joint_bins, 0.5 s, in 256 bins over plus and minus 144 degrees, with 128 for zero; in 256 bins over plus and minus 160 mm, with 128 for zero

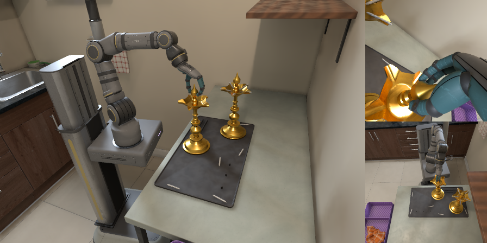R joints 32 -28 27 112 -1 59 24, 393 -1 275, 1 0 -100, 89 -46 0, 30, tips 12 18 105, 20 60 105, 6 60 105. Torso joints 465. Base. Camera 543 -799 660, -21 81 -54, 98 21 -6

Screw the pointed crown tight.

120 129 118 128 135 127 108 98 128 128 128 128 129 128 128 128 128 128 128 128 128
